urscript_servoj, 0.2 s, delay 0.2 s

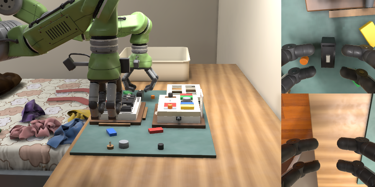R joints 25 -5 55 65 117 152 4, 472 -376 149, 0 0 -100, 4 100 0, 24, tips 18 -20 130, 18 20 130, -18 20 131, -18 -20 131. L joints 5 -8 56 46 39 -117 26, 514 237 44, 0 0 -100, -99 13 0, 34, tips 18 24 131, 18 -26 131, -18 -25 131, -18 26 131. Torso joints 772. Base. Camera 588 -1186 430, -5 96 -27, 100 5 -2
servoj([0.4288, -0.0944, 0.9524, 1.1398, 2.0406, 2.6469, 0.0753]) # right
rq_move(207) # right
set_thumb([0.018, -0.020, 0.130]) # right
set_index([0.018, 0.020, 0.130]) # right
set_middle([-0.018, 0.020, 0.131]) # right
set_ring([-0.018, -0.020, 0.131]) # right
servoj([0.0923, -0.1316, 0.9769, 0.8103, 0.6836, -2.0358, 0.4563]) # left
rq_move(186) # left
set_thumb([0.018, 0.024, 0.131]) # left
set_index([0.018, -0.026, 0.131]) # left
set_middle([-0.018, -0.025, 0.131]) # left
set_ring([-0.018, 0.026, 0.131]) # left
set_torso([0.772])
set_base([0.000, 0.000, 0.0000])

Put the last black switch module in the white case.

servoj([0.4290, -0.0951, 0.9533, 1.1400, 2.0406, 2.6471, 0.0748]) # right
servoj([0.0923, -0.1223, 0.9461, 0.8063, 0.6610, -1.9941, 0.4343]) # left
rq_move(195) # left
set_thumb([0.018, 0.024, 0.129]) # left
set_index([0.018, -0.020, 0.129]) # left
set_middle([-0.018, -0.019, 0.130]) # left
set_ring([-0.018, 0.020, 0.129]) # left
